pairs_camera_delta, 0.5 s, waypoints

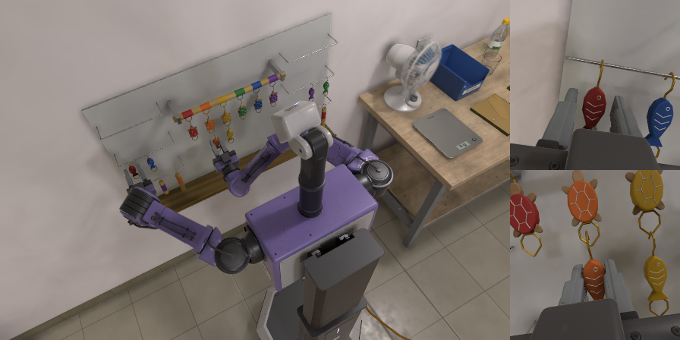R -158 -112 1499, -46 -83 32, 89 -41 20, 23. L -474 2 1452, -46 -83 32, 89 -41 20, 40. Base. Camera 1445, -9 -58 -81

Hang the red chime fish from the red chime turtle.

R: position x=-10 y=-11 z=+22 rotation rx=+0.0 ry=+0.1 rz=-0.5 grip=-5 | L: position x=-2 y=-5 z=+0 grip=-22
